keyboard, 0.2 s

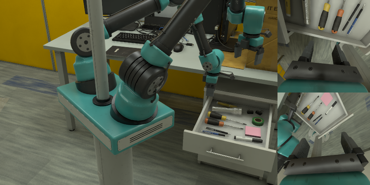R 475 557 1277, 0 100 0, 60 0 -80, 94. L 368 818 1444, -1 100 0, -33 -1 -94, 56. Camera 990, -1 49 87, 100 2 0

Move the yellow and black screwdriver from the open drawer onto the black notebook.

L> d19 f35 s7 e4
